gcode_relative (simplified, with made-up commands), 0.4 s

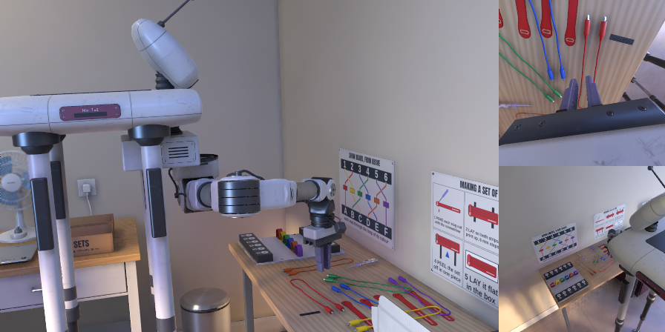R 567 -136 95, 0 0 -100, -91 -42 -1, 16. Base. Camera 43 -1409 608, 24 96 -16, 97 -25 -5

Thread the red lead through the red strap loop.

G91 G1 X3.6 Y-18.4 Z-15.3 A0.3 B0.1 C-12.9 S16.4
